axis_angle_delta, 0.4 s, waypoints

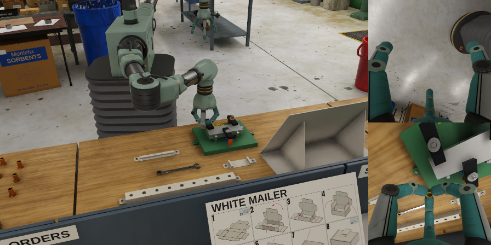R 342 -370 98, 0 -1 -100, 77 -64 0, 8, tips 0 -12 131, 11 5 131, -11 5 131. L 375 476 235, 0 0 -100, 0 -100 0, 142, tips 0 82 147, 71 -41 147, -71 -41 147. Base. Camera 292 -1484 788, -3 86 -52, 100 1 -3

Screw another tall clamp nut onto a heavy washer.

right position: 1.8 6.8 -0.6; rotation: 0.06 0.01 1.00 8.7; gripper: 0.0; thumb: 0.0 0.4 -0.2; index: -0.7 -0.4 -0.5; middle: 0.8 -0.3 -0.5
left position: 0.0 0.1 -0.1
base: 0.0 0.0 0.0
